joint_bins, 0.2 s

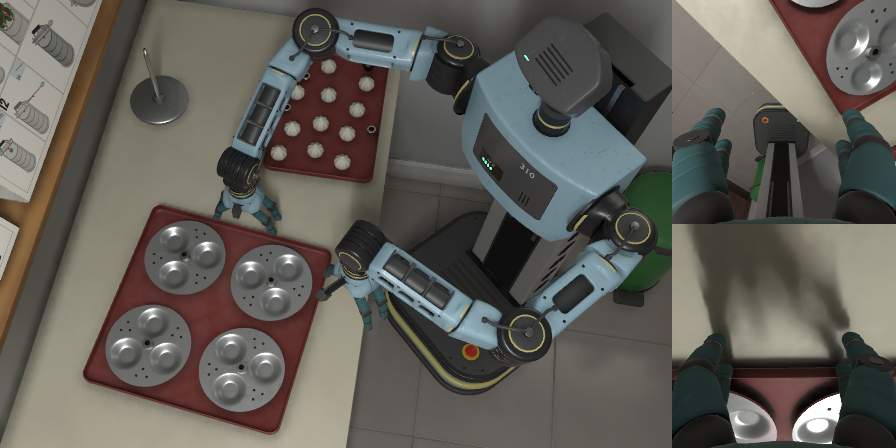R joints 98 54 -122 83 -82 66 78, 514 -350 763, -1 0 -100, -61 79 0, 112, tips 19 -66 131, 19 66 131, -19 66 131, -19 -66 131. L joints 88 10 -78 81 -94 101 -20, 475 -16 925, 0 0 -100, 0 -100 0, 112, tips 19 66 131, 19 -66 131, -19 -66 131, -19 66 131. Torso joints 608. Base. Camera 874 392 2390, -28 -34 -90, -80 60 3

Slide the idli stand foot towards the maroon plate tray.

128 127 128 127 128 128 128 255 128 128 128 128 128 128 128 128 128 128 128 128 128 128 128 128 128 128 128 255 128 128 128 128 128 128 128 128 128 128 128 128 128 128 128 128
